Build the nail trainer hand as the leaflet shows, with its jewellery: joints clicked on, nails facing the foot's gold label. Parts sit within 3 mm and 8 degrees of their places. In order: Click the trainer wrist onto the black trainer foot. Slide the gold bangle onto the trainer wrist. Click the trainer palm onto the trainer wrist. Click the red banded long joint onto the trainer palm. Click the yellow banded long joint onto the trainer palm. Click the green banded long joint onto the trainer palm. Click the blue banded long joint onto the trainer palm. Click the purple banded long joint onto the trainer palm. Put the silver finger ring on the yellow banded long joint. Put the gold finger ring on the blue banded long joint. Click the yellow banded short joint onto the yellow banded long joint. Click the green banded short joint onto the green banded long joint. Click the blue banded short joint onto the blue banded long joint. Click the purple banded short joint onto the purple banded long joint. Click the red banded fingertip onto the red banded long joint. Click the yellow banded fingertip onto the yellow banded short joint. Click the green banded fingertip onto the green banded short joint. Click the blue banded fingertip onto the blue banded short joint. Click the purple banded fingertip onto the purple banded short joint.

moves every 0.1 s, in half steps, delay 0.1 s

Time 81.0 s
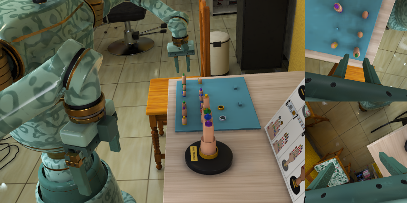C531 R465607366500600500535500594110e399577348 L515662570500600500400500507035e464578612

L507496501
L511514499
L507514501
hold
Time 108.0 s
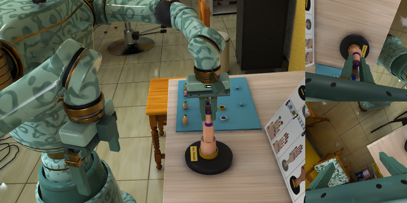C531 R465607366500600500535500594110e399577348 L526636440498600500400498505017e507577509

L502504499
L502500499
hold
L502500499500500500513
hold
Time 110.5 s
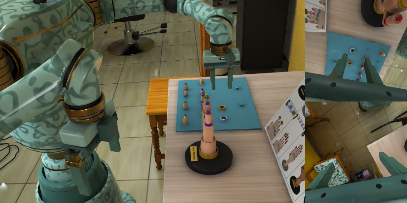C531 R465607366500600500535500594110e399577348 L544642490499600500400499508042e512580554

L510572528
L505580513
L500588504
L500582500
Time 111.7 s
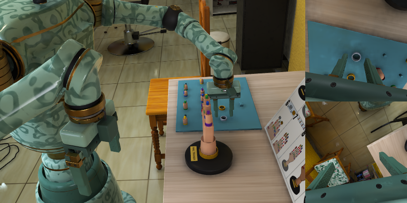C531 R465607366500600500535500594110e399577348 L546674497500600500400500509042e509596554

L498518501
L500508500
hold
hold
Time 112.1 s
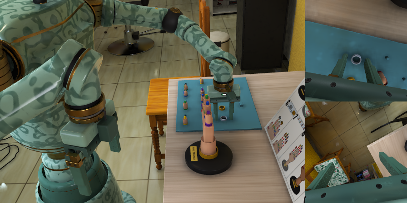C531 R465607366500600500535500594110e399577348 L546677497500600500400500509042e509598553

hold
L500500500500500500460
hold
L498498501
L498498501
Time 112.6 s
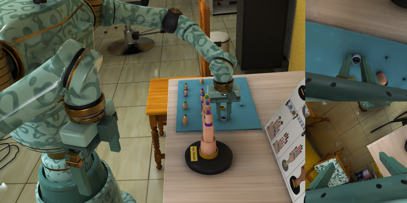C531 R465607366500600500535500594110e399577348 L547678497500600500400500509023e509598553

L500488500
L500472500
L495452496
L491432487
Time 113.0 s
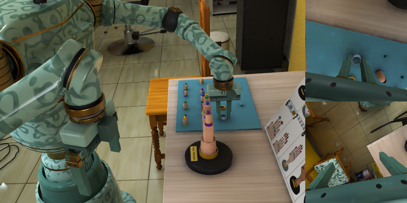C531 R465608366500600500535500594110e399577348 L547675497500600500400500509023e509596554

L486418478
L481412467
L477410460
L474414455501498502500
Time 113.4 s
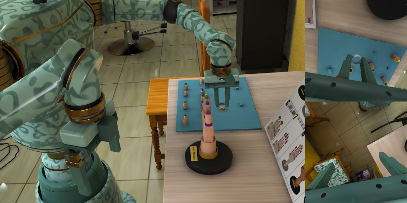C531 R465607366500600500535500594110e399577348 L544658492500600500400500509023e511588554

L473416451
L472418447501498502500
L469422444
L468426442500498500500
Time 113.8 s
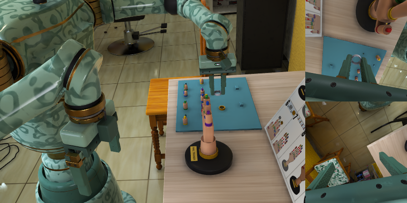C531 R465607366500600500535500594110e399577348 L538639481499600500400499507023e513578547

L466430439498498501500e501470450
L463436433499498503500e498472440
L466454434e496478439
L471474443
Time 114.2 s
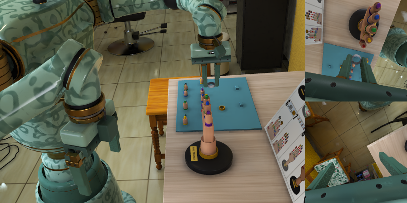C531 R465607366500600500535500594110e399577348 L531624467498600500400498506023e513570536

L478492462
L489498483
hold
hold
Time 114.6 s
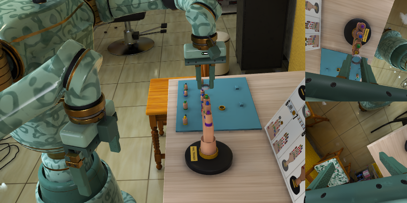C531 R465608366500600500535500594110e399577348 L527621458498600500400498506023e512569528

hold
L500514496
L502530490
L501532493
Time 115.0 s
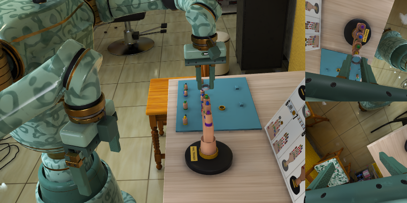C531 R465607366500600500535500594110e399577348 L527622458498600500400498506023e512569528

L500528500
L499526503
L500526500
L500530500
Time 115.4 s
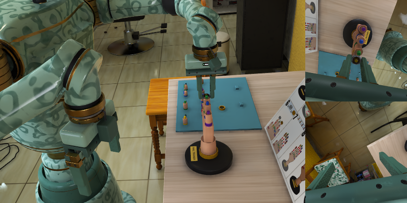C531 R465607366500600500535500594110e399577348 L527629457498600500400498506023e512573527

L500532500
L500528500
L498524501
L498512501
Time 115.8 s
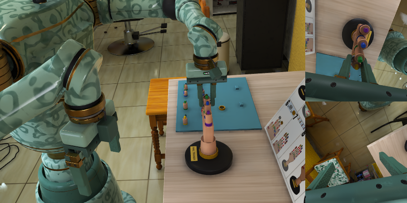C531 R465607366500600500535500594110e399577348 L527636457498600500400498506023e512577527

hold
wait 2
L500500500
L500500500500500500513
hold
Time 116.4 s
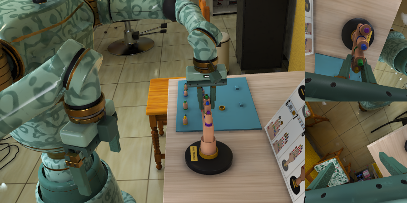C531 R465607366500600500535500594110e399577348 L527637457498600500400498506023e512578527

hold
hold
L498484501
L498460501
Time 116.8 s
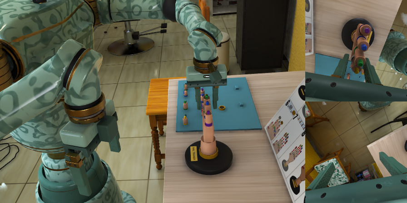C531 R465607366500600500535500594110e399577348 L527637457498600500400498506036e512578527

L501440506
L503428514
L508440528
L514470545
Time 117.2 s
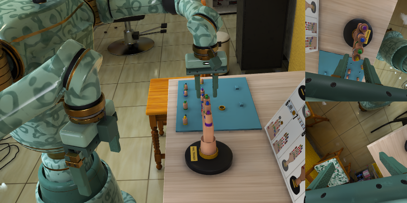C531 R465607366500600500535500594110e399577348 L528626458499600500400499506036e512571528

L522504561
L528532571
L528554576500502500505e501536567
L527564574e498542562
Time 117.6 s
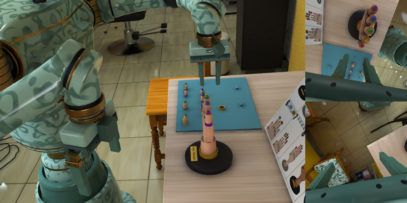C531 R465607366500600500535500594110e399577348 L532625470498600500400498506036e513570540

L525568570501502497500
L525570566
L524572564
L524574564500502500500
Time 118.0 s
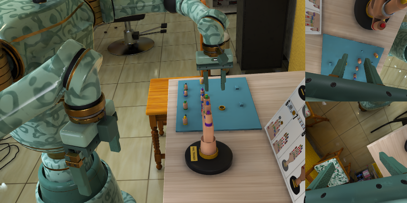C531 R465607366500600500535500594110e399577348 L538640486499600500400499507041e512579553

L524574564
L521574563
L521576561
L522576561501500497500
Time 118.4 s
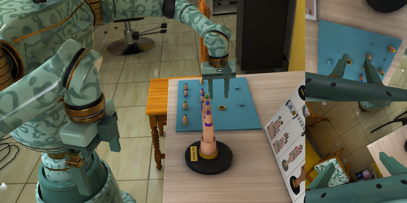C531 R465607366500600500535500594110e399577348 L543657500499600500400499508041e509587562

L520566557
L516552548
L511534530
L505514513
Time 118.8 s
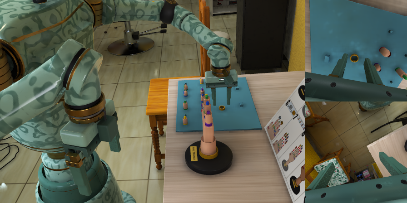C531 R465607366500600500535500594110e399577348 L547672512500600500400500508041e506593566

hold
hold
hold
hold
L498510501
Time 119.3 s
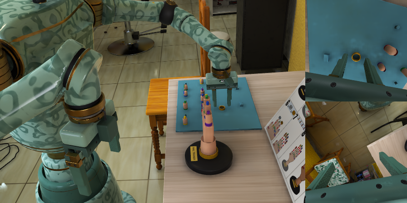C531 R465607366500600500535500594110e399577348 L548674514500600500400500508041e506594567

L498520501
L500518500
L500510500
hold
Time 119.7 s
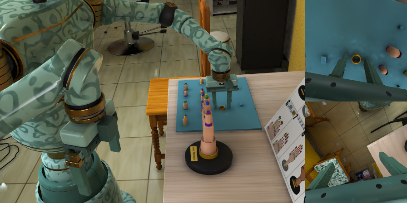C531 R465607366500600500535500594110e399577348 L548677514500600500400500508041e506596566

hold
hold
hold
L500498500500502500460
hold
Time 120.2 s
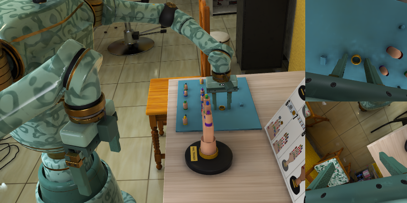C531 R465607366500600500535500594110e399577348 L548677514500600500400500508041e506596566

hold
hold
L498496501
L498480501
L498460501
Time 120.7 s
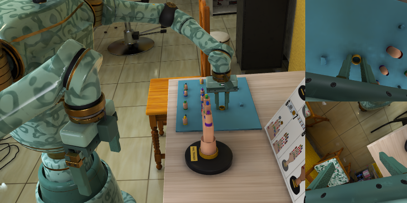C531 R465607366500600500535500594110e399577348 L548677514500600500400500509023e506596566

L496438493
L494420483
L488412468
L483412455
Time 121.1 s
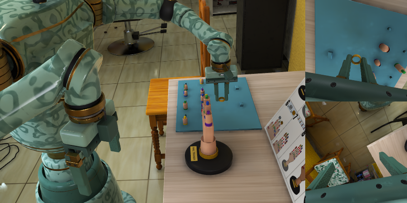C531 R465607366500600500535500594110e399577348 L547664512500600500400500509023e506590568

L480416445
L477420438499498503500
L477426433
L475430430
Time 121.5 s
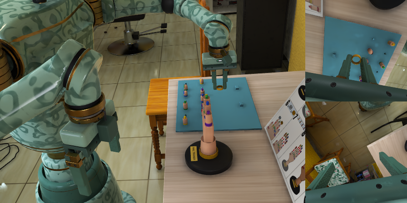C531 R465607366500600500535500594110e399577348 L543646500500600500400500508023e509581563

L475434425500498500500
L473436422
L472442420501498502500
L471446418
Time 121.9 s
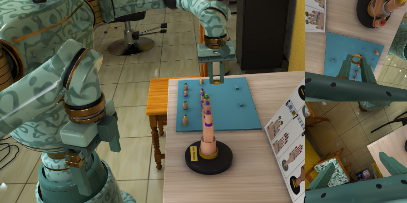C531 R465607366500600500535500594110e399577348 L538631484500600500400500507023e512574551

L471452414
L470456412498498501500
L469468410
L469478410e488496416
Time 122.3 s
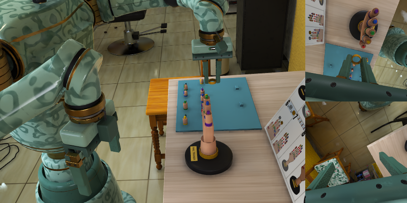C531 R465607366500600500535500594110e399577348 L532620465498600500400498506023e512568533

L474496423
L480510443
L489510470
hold
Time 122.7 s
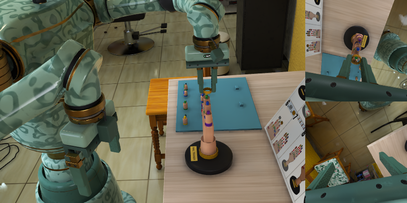C531 R465608366500600500535500594110e399577348 L527619448498600500400498506023e510567517

hold
hold
L499516494
L501530488
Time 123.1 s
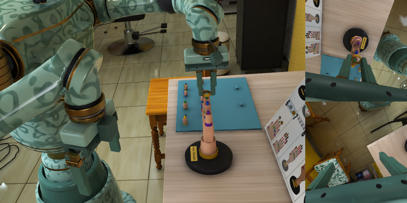C531 R465607366500600500535500594110e399577348 L526619447498600500400498505023e509568517

L501532493
L500528500
L500528500
L500530500
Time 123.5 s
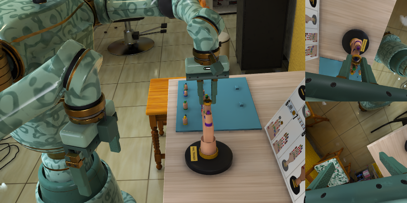C531 R465608366500600500535500594110e399577348 L526626445498600500400498506023e509572515

L500530500
L500532500
L498530501
L498524501
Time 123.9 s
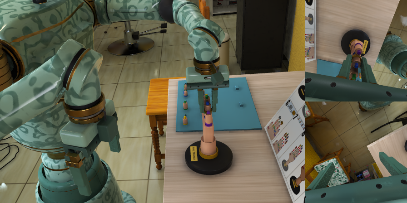C531 R465607366500600500535500594110e399577348 L526633445498600500400498506023e509576515

hold
L500508500
hold
hold
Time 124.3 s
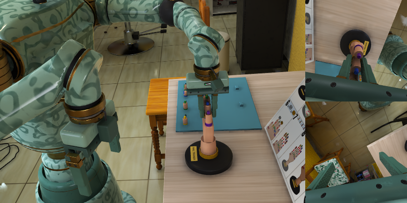C531 R465608366500600500535500594110e399577348 L526637445498600500400498506023e509578515

hold
L500500500500500500513
hold
hold
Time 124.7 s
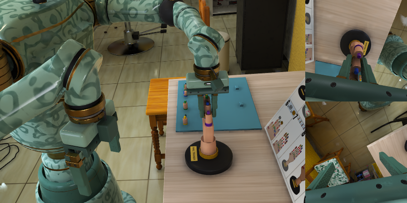C531 R465607366500600500535500594110e399577348 L526637445498600500400498506031e509578515

hold
L498494501
L498472501
L499448503
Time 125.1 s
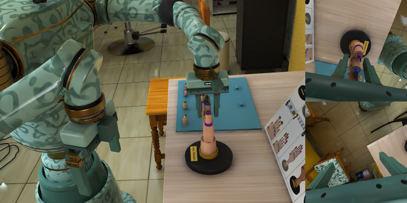C531 R465608366500600500535500594110e399577348 L526636445498600500400498506036e509578515

L498424505
L496412513
L490424528
L485450546
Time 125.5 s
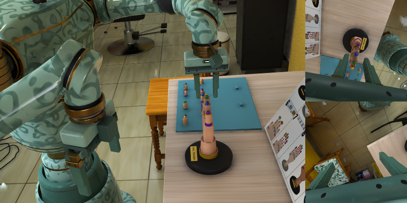C531 R465607366500600500535500594110e399577348 L526619447499600500400499506036e509568516

L481484564e514500567
L477516577500502500497
L476542580
L475558578503502501500
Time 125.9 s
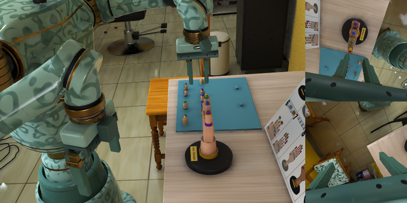C531 R465608366500600500535500594110e399577348 L522618461500600499400500506033e512567531

L477568573503502501500
L479576567500502500500
L481580564500502500500
L483580558
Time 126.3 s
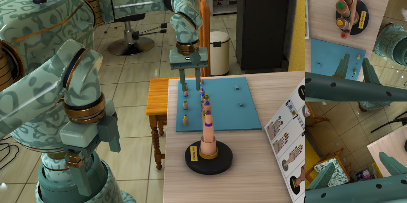C531 R465607366500600500535500594110e399577348 L517633477500600500400500508033e513576547

L483582554
L483584549
L485588546
L487586540
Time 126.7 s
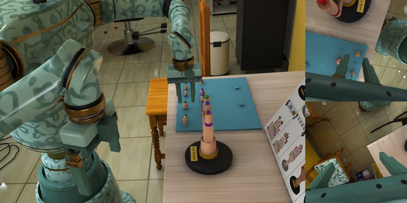C531 R465607366500600500535500594110e399577348 L513652489500600500400500508033e510586559

L491574530
L494556519
L497532511
hold
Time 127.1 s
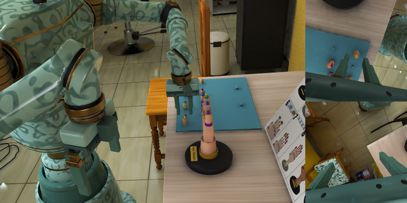C531 R465607366500600500535500594110e399577348 L511667495500600500400500508033e507594564

hold
hold
hold
L498516501
L498534501
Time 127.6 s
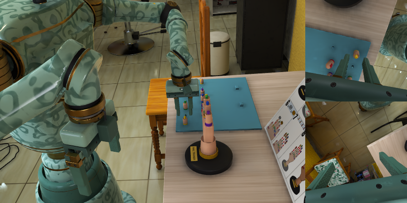C531 R465607366500600500535500594110e399577348 L511667495500600500400500508033e507594564

L500536500
L500530500
L498520501
L498510501
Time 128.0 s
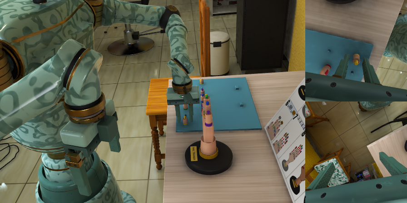C531 R465607366500600500535500594110e399577348 L511675495500600500400500508033e506598563

hold
hold
L500498500500502500467
hold
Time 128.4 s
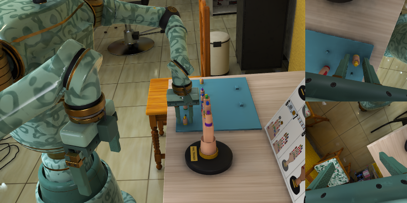C531 R465607366500600500535500594110e399577348 L511676495500600500400500508033e506599563

hold
hold
L498496501
L498482501
L500464500
